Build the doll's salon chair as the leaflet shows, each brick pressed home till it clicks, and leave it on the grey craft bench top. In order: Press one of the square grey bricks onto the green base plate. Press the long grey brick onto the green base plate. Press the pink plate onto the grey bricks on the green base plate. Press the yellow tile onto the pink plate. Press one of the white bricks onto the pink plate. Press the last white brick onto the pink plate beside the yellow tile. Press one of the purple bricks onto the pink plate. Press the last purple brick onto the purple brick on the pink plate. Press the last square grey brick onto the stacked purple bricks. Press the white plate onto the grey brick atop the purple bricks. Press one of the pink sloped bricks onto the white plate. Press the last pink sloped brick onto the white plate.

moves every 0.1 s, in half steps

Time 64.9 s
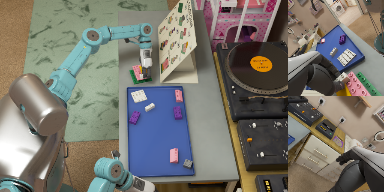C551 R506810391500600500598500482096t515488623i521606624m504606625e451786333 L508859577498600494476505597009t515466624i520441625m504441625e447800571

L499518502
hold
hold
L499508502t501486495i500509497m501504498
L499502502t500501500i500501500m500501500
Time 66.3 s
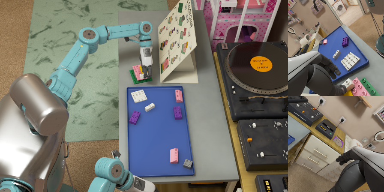C551 R506810391500600500598500482096t515488623i521606624m504606625e451786333 L508854574497600494474505596027t515475624i521433625m504432625e443801573

L512496413503478499500
L514498401504474497500
L515500399502474496500
L514508401502474496500
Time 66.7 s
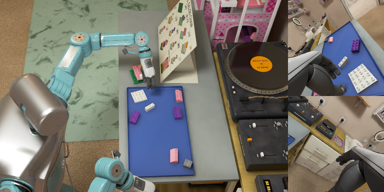C551 R506810391500600500598500482096t515488623i521606624m504606625e451786333 L511853554499600497456503590028t515474624i521432625m504432625e434810575

L514520405501474498500
L511530415501478498500
L509534428501482498500
L505528453498488499500
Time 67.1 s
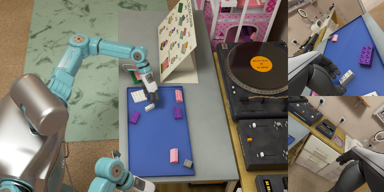C551 R506810391500600500598500482096t515488623i521606624m504606625e451786333 L514858536501600498442502582028t515474624i521432625m504432625e433812575

L501518476498492499500
L500510491
hold
hold
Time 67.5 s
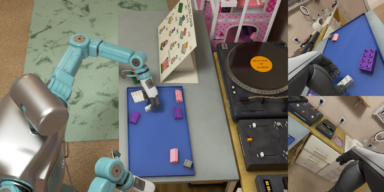C551 R506810391500600500598500482096t515488623i521606624m504606625e451786333 L514861533502600498439503579028t515474624i521432625m504432625e433812575

hold
hold
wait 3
L500510500
L500520500
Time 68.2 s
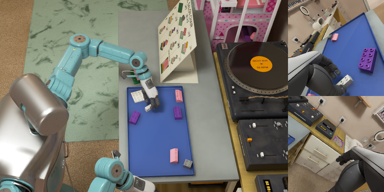C551 R506810391500600500598500482096t515488623i521606624m504606625e451786333 L514862533502600498439503579028t515474624i521432625m504432625e433812575

L500524500
L501522498
L501514498
L500506500
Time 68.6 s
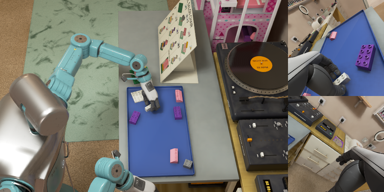C551 R506810391500600500598500482096t515488623i521606624m504606625e451786333 L514866532502600498439503579028t515474624i521432625m504432625e433811575

hold
hold
Lt500495500i500505500m500505500
hold
Li500505500m500505500
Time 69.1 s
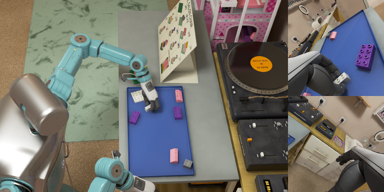C551 R506810391500600500598500482096t515488623i521606624m504606625e451786333 L514866533502600498439503579020t516471624i521436625m504436625e433811575

Lt500496500i500505500m500505500
Lt499497500i500505500m500505500
Lt499497500i500505500m500505500
Lt500501500m500502500
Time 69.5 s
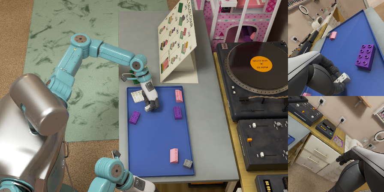C551 R506810391500600500598500482096t515488623i521606624m504606625e451786333 L514866532502600498439503579013t515469625i521440626m504440626e433812575

Lt501486496i499509497m501504498
Lt503472488i499517492m501508495
Lt505463482i499522489m501511494
L500498500t505466483
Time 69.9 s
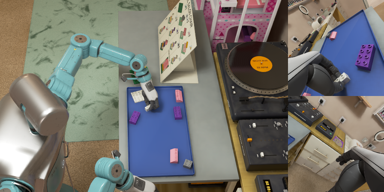C551 R506810391500600500598500482096t515488623i521606624m504606625e451786333 L514866533502600498439503579009t515466623i519441625m505441624e433812575

L500484500t505465483i499524489m500512495
L500464500i502525488
L500440500t503466483
L502422501t503467484i499524489
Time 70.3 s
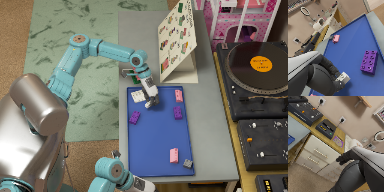C551 R506810391500600500598500482096t515488623i521606624m504606625e451786333 L514856533502600498439503579009t516465624i520441625m504442625e433812575

L500430500t502469486i500523490m501510496
L500450500t502471487i500522491
L500476500t502472488i499520491m501509496
Lt502474489
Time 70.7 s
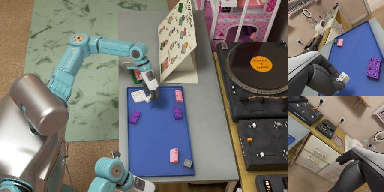C551 R506810391500600500598500482096t515488623i521606624m504606625e451786333 L514848533502600498439503579009t516465624i517441625m504442625e434811575

Lt501475489m500508496
Li501518492m500507496
L500500500t501476490i501517493 B500501500
Lt501475490 B500509500
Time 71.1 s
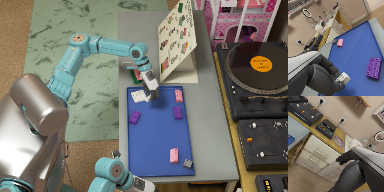C551 R506810391500600500598500482096t515488623i521606624m504606625e451786333 L514847533502600498439503579010t516466624i521441625m504441625e434811575

Lt501474489i500519492m500508496 B500521500
Lt502473489m500510496 B500528500
B500523500
B500510500
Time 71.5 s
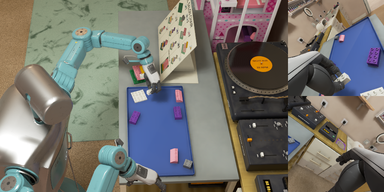C551 R508810402500600500598500482096t515488623i521606624m504606625e453786343 L516848544502600497439503579010t515466624i523442625m504441625e435811585

Li497517493
L500498496502500501500
Lt503474489m501509496
hold
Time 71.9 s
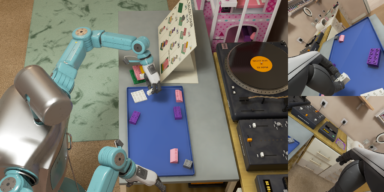C551 R508810401500600500598500482096t515488623i521606624m504606625e453786343 L516848542501600498439502579010t515466624i519441625m504441625e436810585

Lt502476490
hold
hold
L497500514500504500500
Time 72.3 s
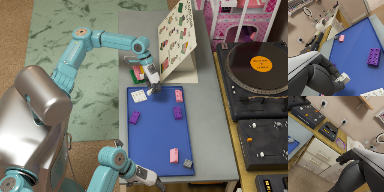C551 R508810401500600500598500482096t515488623i521606624m504606625e453786343 L516848542501600498439502579010t515466624i519441625m504441625e436810585

L491500529500506500500
L485500555500512500500
L480500577500518500500
L477500592500522500500
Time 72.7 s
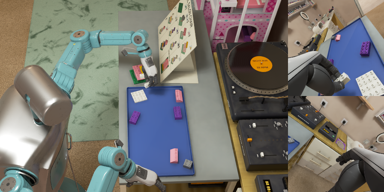C551 R508810401500600500598500482096t515488623i521606624m504606625e453786343 L512848556501600498448503585010t515466624i519441625m504441625e433814585

L477500596500522500500
L476500598500522500500
L474504597502522501500
L475508595502522501500
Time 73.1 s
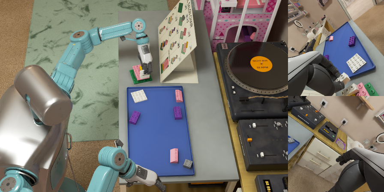C551 R508810401500600500598500482096t515488623i521606624m504606625e453786343 L507848576501600497462503593010t515466624i519441625m504441625e433815585

L477512596502522501500
L478512590502522501500
L481512578502518501500
L487516554502512501500
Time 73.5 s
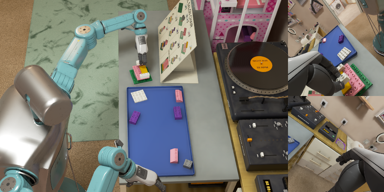C551 R508810401500600500598500482096t515488623i521606624m504606625e453786343 L502851594501600496476504597010t515466624i519441625m504441625e439806585

L493522530502506501500
L498526512
L501522503
L500512500
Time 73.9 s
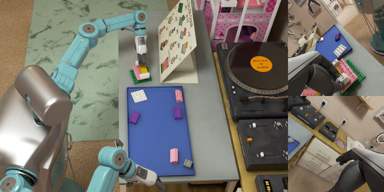C551 R508810401500600500598500482096t515488623i521606624m504606625e453786343 L502856596501600497477503597010t515466624i519441625m504441625e442802584

L500504500
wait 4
L501500498
hold
L501500498
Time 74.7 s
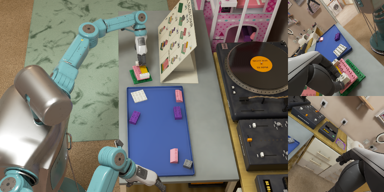C551 R508810401500600500598500482096t515488623i521606624m504606625e453786343 L502856596501600497477503597010t515466624i519441625m504441625e442802584

hold
hold
hold
L498502504497498501500
L497506505495494502500
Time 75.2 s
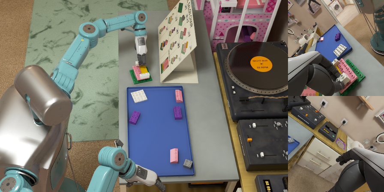C551 R508810401500600500598500482096t515488623i521606624m504606625e453786343 L502856596500600496476504597010t515466624i519441625m504441625e443802584

L498508504
L499508502
L501504498
L502502496
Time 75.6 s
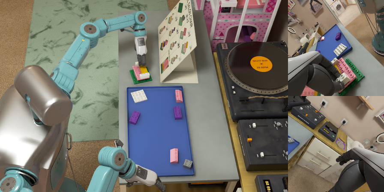C551 R508810401500600500598500482096t515488623i521606624m504606625e453786343 L502858596500600495475505597010t515466624i519441625m504441625e443802583

L502502496
L500504500
L498504499
hold
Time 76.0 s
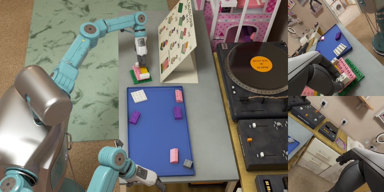C551 R508810401500600500598500482096t515488623i521606624m504606625e453786343 L502858596500600495475505597010t515466624i519441625m504441625e443802583

L500500500
L504500502
hold
L500502500
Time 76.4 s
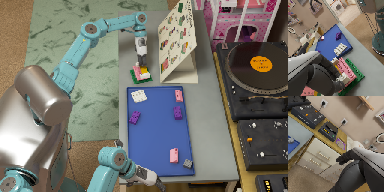C551 R508810401500600500598500482096t515488623i521606624m504606625e453786343 L502858596500600495475505597010t515466624i519441625m504441625e444801583

L498502499
hold
hold
L499506502
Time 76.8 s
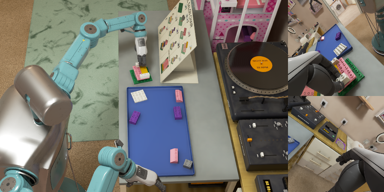C551 R508810401500600500598500482096t515488623i521606624m504606625e453786343 L502858596500600495475505597010t515466624i519441625m504441625e443802583

L499510502
L500512500
L500514500t502475490i501519492m500509496
L497514501
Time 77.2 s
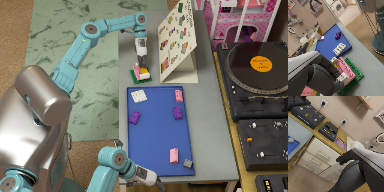C551 R508810401500600500598500482096t515488623i521606624m504606625e453786343 L502859596500600495475505597009t515466624i520441625m504441625e444802583

L497516501
Lt502474489i498516493
Li497515494
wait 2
L497508501t501486495i499508497m500504498
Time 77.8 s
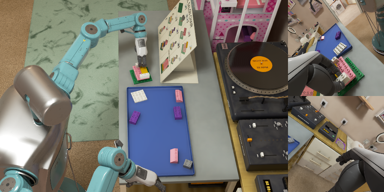C551 R508810401500600500598500482096t515488623i521606624m504606625e453786343 L502859596501600495475505597009t516466624i523442625m504441625e444801583

L497502501t501500500i501500500m500501500
L497500501t500501500i501499500m500499500
Lt500502500i501499500m500499500
Lt500502500i500498500m500498500
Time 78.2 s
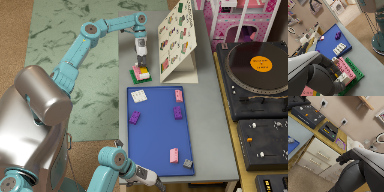C551 R508810401500600500598500482096t515488623i521606624m504606625e453786343 L502859596500600495475505597014t516468624i524440626m504440625e444802583

L498500499t500502500i500498500m500497500
L500492500t500503500i500497500m500497500
L500482500t500502500i500497500
L500476500t499501500i499498500m500498500
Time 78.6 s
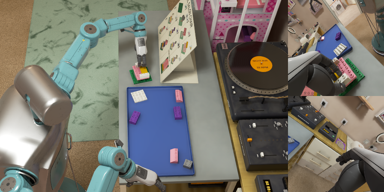C551 R508810401500600500598500482096t515488623i521606624m504606625e453786343 L502857596500600495475505597019t516471624i524437626m504437625e443802583

L500478500i498499500
L500486500
hold
Li499500500
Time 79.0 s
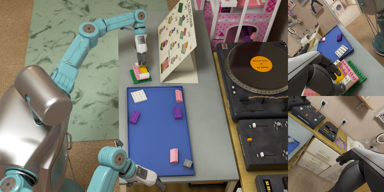C551 R508810401500600500598500482096t515488623i521606624m504606625e453786343 L502854596500600495475505597020t515471624i522436626m504436625e442802584

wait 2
Lt500504501i500494501m500503498
Lt499517503i498480503m501515486
Lt500531501i496468500m501521468
Lt500535498i495467497m502517456
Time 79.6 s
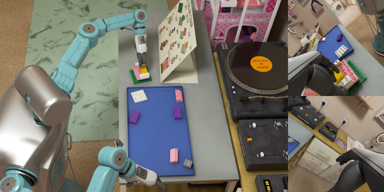C551 R508810401500600500598500482096t515488623i521606624m504606625e453786343 L502854596500600495475505597031t515480626i521423628m505445617e443802584

Lt501527496i496477495
Lt500515497
Lm500500494
Lm500499496
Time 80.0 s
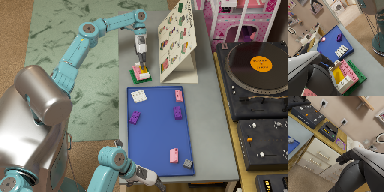C551 R508810401500600500598500482096t515488623i521606624m504606625e453786343 L502854596500600495475505597070t515511623i516395624m506457578e443802584

Lt500497501i499501501
L502496496t500490501i499513502
L507492490t500489501i499518497
L519494472500502500500t500488500
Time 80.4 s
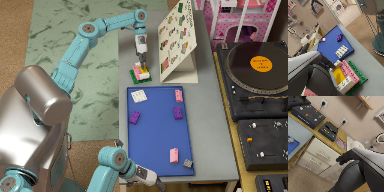C551 R508810401500600500598500482096t515488623i521606624m504606625e453786343 L502854595500600495475505597058t515504625i515406625m506456575e442802584

L531498449502504501500t500491497i500511489
L544500428503504499500t500489491
L553500417501506498500t500491489i500504493
L555502412501506498500t500497494i500502495e533472488
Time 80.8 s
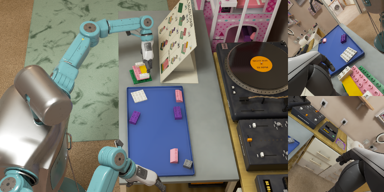C551 R508810401500600500598500482096t515488623i521606624m504606625e453786343 L511853581500600496478504598039t515491617i515418614m506456575e445799583

L556504410502506501500t500496492e541472483
L558506411500506500500t500497499i501503499m500500499
L558510411501506498500t500492498i501506499m500500497
L556512410501506498500t500499500i500501500m500501500
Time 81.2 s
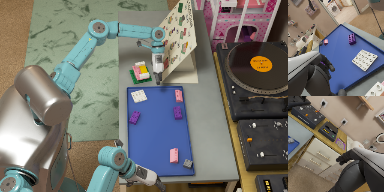C551 R508810401500600500598500482096t515488623i521606624m504606625e453786343 L523855563499600498483502598033t515486613i516421611m506456574e455793577

L556514410501506498500t500501497i500498499m500500501
Re500502500 L558514411501506498500e560498459
L558514411501506498500
L555514412501506498500
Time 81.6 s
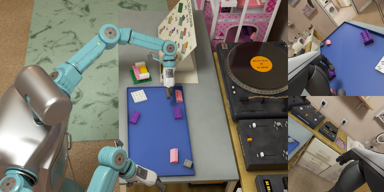C551 R508810401500600500598500482096t515488623i521606624m504606625e453786343 L535857544500600499487501599034t515487610i516420611m506456575e468791568

L555514412501506498500
L550514422501504498500
L540514437500504500500
L525514461
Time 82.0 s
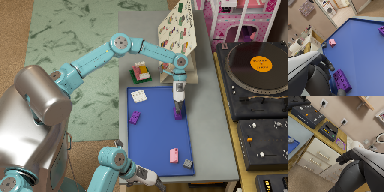C551 R508810401500600500598500482096t515488623i521606624m504606625e453786343 L546860527499600500491500600034t515487610i516419610m506456575e480792556

L512518481
L502514496501500498500e501512503
L499506502
hold
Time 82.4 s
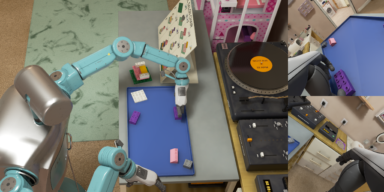C551 R508810401500600500598500482096t515488623i521606624m504606625e453786343 L547863525500600500491500600034t515487610i516419610m506456575e481795555

hold
L501502498
L501506498
L499512497
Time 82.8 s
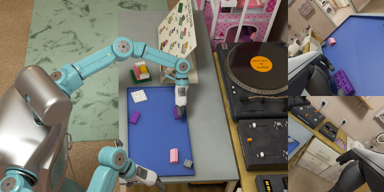C551 R508810401500600500598500482096t515488623i521606624m504606625e453786343 L547864525500600500491500600034t515487610i516419610m506456575e482795555

L499514497
L500514500
L500512500
L500510500
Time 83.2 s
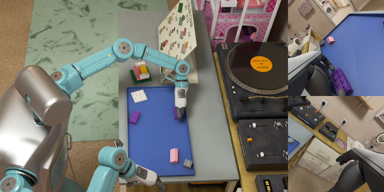C551 R508810401500600500598500482096t515488623i521606624m504606625e453786343 L547867524500600500491500600034t515487610i516419610m506456575e482796554

hold
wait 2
L500504500t501495497i501505497
hold
L500504500t501495497i500500499
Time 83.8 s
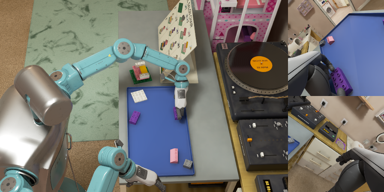C551 R508810401500600500598500482096t515488623i521606624m504606625e453786343 L547867524500600500491500600032t516485608i516421609m506456575e482797554

L500502500t500499500i500501500m500500499
Lt500497500i500504500m500500497
L500498500t500496500i501507499
L500486500m500500497
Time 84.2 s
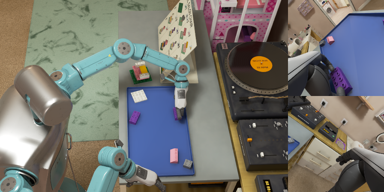C551 R508810401500600500598500482096t515488623i521606624m504606625e453786343 L547867524500600500491500600030t516484608i516422609m506456572e482797554

L499470502t500493498i501507497m500500497
L494456508m500500497
L486450518m500500497
L471462539500496500500m500500497
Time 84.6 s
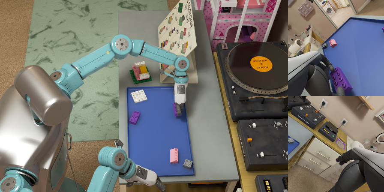C551 R508810401500600500598500482096t515488623i521606624m504606625e453786343 L546859526500600500491500600029t516483607i516422608m506456569e480793557

L452478561500494500500
L439486577499492502500m500500497
L435488581499492502500
L434488583500492500500m500500497
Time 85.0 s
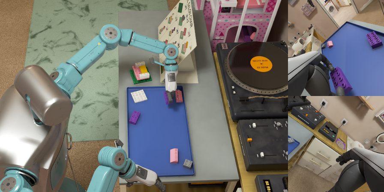C551 R508810401500600500598500482096t515488623i521606624m504606625e453786343 L534855541500600500486500599029t516483607i516422608m506456566e466791570

L434486583500492500500
L434486583501494503500
L434490583501494503500m500499498
L433494585502492501500
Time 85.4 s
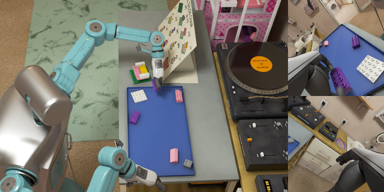C551 R508810401500600500598500482096t515488623i521606624m504606625e453786343 L522853556500600500481500598029t516483607i516422608m506456564e449797581

L433496585500492500500
L433498585499492502500
L436500584501492503500
L443500574502494501500
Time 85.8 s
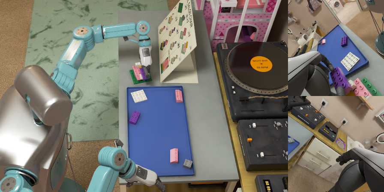C551 R508810401500600500598500482096t515488623i521606624m504606625e453786343 L506852576500600499475501597030t516483607i516422608m506455562e435810585

L453500559502496501500
L472506535
L489510517501498503500
L497508505
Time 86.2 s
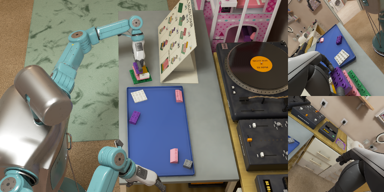C551 R508810401500600500598500482096t515488623i521606624m504606625e453786343 L499853584500600500473500596030t516483607i516422608m506455562e431815585

hold
hold
hold
L499502502508504502500
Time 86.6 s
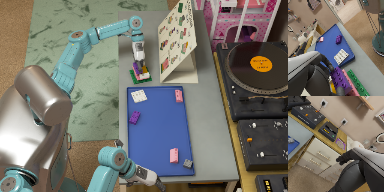C551 R508810401500600500598500482096t515488623i521606624m504606625e453786343 L499854585499600501473499596030t516483607i516422608m506455562e431815585

L498504504513508505500
L499502502515506506500
L501502498513502505500
L501504498510500503500
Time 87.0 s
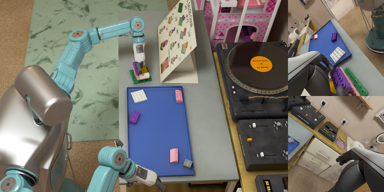C551 R508810401500600500598500482096t515488623i521606624m504606625e453786343 L499855585496599511476489596030t516483607i516422608m506455562e432814585

L501508498
L500508496
L500506496498500499500
L500506500487500495500
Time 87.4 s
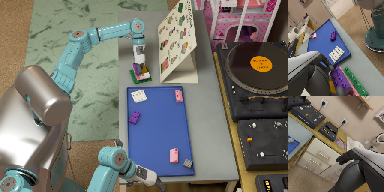C551 R508810401500600500598500482096t515488623i521606624m504606625e453786343 L499856585496599511476489596030t516483607i516422608m506455562e432814585

L500508504477500492500
L499514506482500495500e502496501
L499518502
L502512501
